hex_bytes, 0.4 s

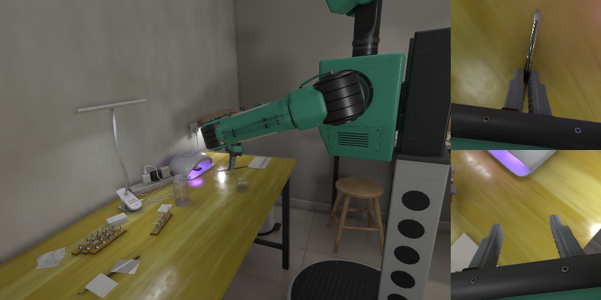R 59 348 1403, -64 71 -31, -43 0 90, 60. L -1 447 1173, -19 98 -8, -36 1 93, 7. Base. Camera 1234, -2 29 96, 100 7 0

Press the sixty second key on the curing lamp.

8047FD8018008008007547D08158ED800800800FFF800800800
